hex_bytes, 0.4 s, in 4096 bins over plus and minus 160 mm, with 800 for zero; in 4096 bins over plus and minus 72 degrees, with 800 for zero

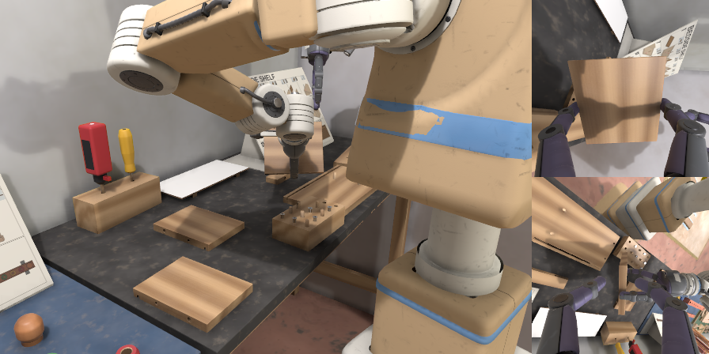R 120 176 967, -3 91 -42, -6 -42 -90, 42, tips 0 -30 146, 0 29 147. L 63 271 905, 5 48 87, -2 -87 49, 112, tips 0 64 147, 0 -65 147. Base. Camera 430, 0 36 93, 100 0 0

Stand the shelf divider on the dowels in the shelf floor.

7FE801814800800800AAA80080080080080080076486485D7B87FB83C3B6800800800800800800800800800
